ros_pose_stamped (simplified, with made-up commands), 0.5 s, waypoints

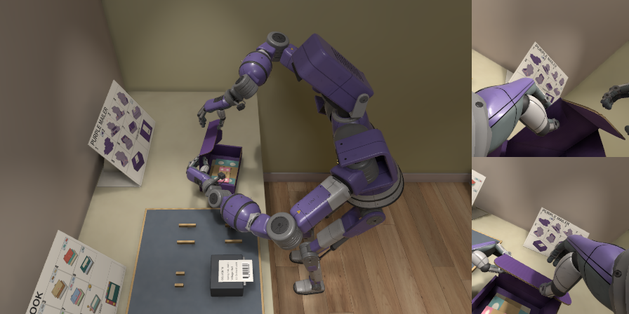R 542 -116 1114, 15 9 -99, 98 -14 14, 47, tips 15 16 125, 21 77 125, 4 78 125, -13 78 122. L 591 -29 1010, -5 -99 -14, -100 6 -6, 3, tips 16 -28 124, 23 -46 124, 6 -46 124, -12 -47 121. Base. Camera 447 903 2048, 0 -67 -74, -100 -1 1
right_pose: {position: {x: 0.5424, y: -0.1160, z: 1.1142}, orientation: {x: 0.751, y: 0.655, z: 0.084, w: 0.016}}
right_gripper: {position: 0.0470}
right_thumb: {thumb_x: 0.0146, thumb_y: 0.0157, thumb_z: 0.1246}
right_index: {index_x: 0.0214, index_y: 0.0775, index_z: 0.1253}
right_middle: {middle_x: 0.0039, middle_y: 0.0779, middle_z: 0.1252}
right_ring: {ring_x: -0.0126, ring_y: 0.0781, ring_z: 0.1215}
left_pose: {position: {x: 0.5906, y: -0.0291, z: 1.0096}, orientation: {x: 0.505, y: -0.562, z: 0.465, w: 0.462}}
left_gripper: {position: 0.0026}
left_thumb: {thumb_x: 0.0162, thumb_y: -0.0285, thumb_z: 0.1239}
left_index: {index_x: 0.0232, index_y: -0.0459, index_z: 0.1241}
left_middle: {middle_x: 0.0057, middle_y: -0.0462, middle_z: 0.1245}
left_ring: {ring_x: -0.0116, ring_y: -0.0471, ring_z: 0.1211}
base: {forward: 0.0000, left: 0.0000, turn_left: 0.000}

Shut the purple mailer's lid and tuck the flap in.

right_pose: {position: {x: 0.5727, y: -0.1205, z: 1.1030}, orientation: {x: 0.751, y: 0.655, z: 0.087, w: 0.019}}
right_gripper: {position: 0.0465}
right_thumb: {thumb_x: 0.0145, thumb_y: 0.0157, thumb_z: 0.1247}
right_index: {index_x: 0.0215, index_y: 0.0776, index_z: 0.1254}
right_middle: {middle_x: 0.0040, middle_y: 0.0775, middle_z: 0.1255}
right_ring: {ring_x: -0.0126, ring_y: 0.0783, ring_z: 0.1215}
left_pose: {position: {x: 0.5903, y: -0.0296, z: 1.0088}, orientation: {x: 0.505, y: -0.561, z: 0.466, w: 0.462}}
left_gripper: {position: 0.0000}
left_thumb: {thumb_x: 0.0152, thumb_y: -0.0469, thumb_z: 0.1181}
left_index: {index_x: 0.0201, index_y: -0.0373, index_z: 0.1200}
left_middle: {middle_x: 0.0051, middle_y: -0.0390, middle_z: 0.1203}
left_ring: {ring_x: -0.0114, ring_y: -0.0457, ring_z: 0.1205}
